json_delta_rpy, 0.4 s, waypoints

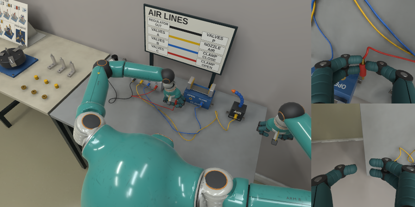R 418 -398 193, 31 -11 -94, 4 99 -10, 23, tips 0 -20 129, 12 19 131, -12 20 131. L 489 61 56, 15 -22 -96, -15 96 -24, 5, tips 0 12 128, 12 -9 129, -12 -12 130. Base. Camera -227 -155 943, 58 28 -76, 45 -89 2

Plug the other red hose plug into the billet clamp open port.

{"right": {"position": {"x": 0.0, "y": 0.0, "z": -0.1}, "rotation": {"roll": 0.1, "pitch": 0.0, "yaw": 0.0}, "thumb": {"thumb_x": 0.0, "thumb_y": 0.1, "thumb_z": 0.0}, "index": {"index_x": 0.0, "index_y": -0.3, "index_z": -0.1}, "middle": {"middle_x": 0.0, "middle_y": 0.4, "middle_z": -0.1}}, "left": {"position": {"x": 37.7, "y": -47.4, "z": -16.0}, "rotation": {"roll": -3.5, "pitch": 4.3, "yaw": -14.0}, "grip": 0.00, "thumb": {"thumb_x": 0.0, "thumb_y": -15.7, "thumb_z": -10.1}, "index": {"index_x": 0.0, "index_y": 12.4, "index_z": -7.4}, "middle": {"middle_x": 0.0, "middle_y": 13.6, "middle_z": -7.3}}, "base": {"forward": 0.0, "left": 0.1, "turn_left": 0.0}}
